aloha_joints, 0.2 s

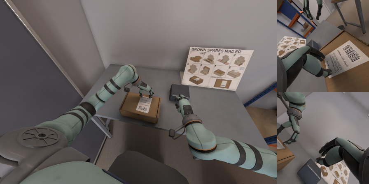R joints 52 45 -71 137 4 -92 109, 437 -32 181, 66 25 -71, 66 25 71, 14, tips 12 26 104, 18 53 106, 4 52 105. L joints 38 35 -18 102 101 -104 0, 481 145 101, 0 0 -100, -29 96 0, 40, tips 13 -13 105, 18 -66 105, 3 -66 105. Torso joints 264. Base. Head 22 43. Camera 123 32 568, 60 28 -75, 38 -93 -4
[0.672, 0.609, -0.315, 1.773, 1.761, -1.812, 0.006, 0.49, 0.013, -0.013, 0.105, 0.018, -0.066, 0.105, 0.003, -0.066, 0.105, 0.904, 0.791, -1.233, 2.392, 0.072, -1.609, 1.904, 0.18, 0.012, 0.026, 0.104, 0.018, 0.053, 0.106, 0.004, 0.052, 0.105, 0.264, 0.000, 0.000, 0.000, 0.387, 0.751]

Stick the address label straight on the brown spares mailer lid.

[0.696, 0.684, -0.302, 1.826, 1.853, -1.840, 0.067, 0.50, 0.013, -0.013, 0.105, 0.018, -0.066, 0.105, 0.004, -0.066, 0.105, 0.903, 0.790, -1.233, 2.395, 0.072, -1.613, 1.904, 0.18, 0.012, 0.025, 0.105, 0.018, 0.053, 0.106, 0.004, 0.051, 0.105, 0.264, 0.000, 0.000, 0.000, 0.387, 0.751]
